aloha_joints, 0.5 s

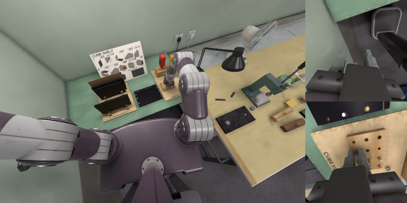R joints 7 65 28 62 -1 24 -106, 507 -242 850, 1 -1 -100, 98 18 1, 13. L joints 75 10 8 138 -1 24 -90, 124 434 1124, -1 0 -100, -26 -96 0, 45. Torso joints 860. Base. Camera 1 -10 1713, 41 -8 -91, -18 -98 0
[1.315, 0.168, 0.144, 2.401, -0.013, 0.426, -1.571, 0.48, 0.116, 1.143, 0.487, 1.075, -0.013, 0.427, -1.854, 0.14, 0.860, 0.000, 0.000, 0.000]

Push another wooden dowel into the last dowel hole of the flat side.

[1.313, 0.168, 0.144, 2.400, -0.014, 0.426, -1.568, 0.48, 0.115, 1.160, 0.487, 1.064, -0.013, 0.419, -1.853, 0.14, 0.860, 0.000, 0.000, 0.000]
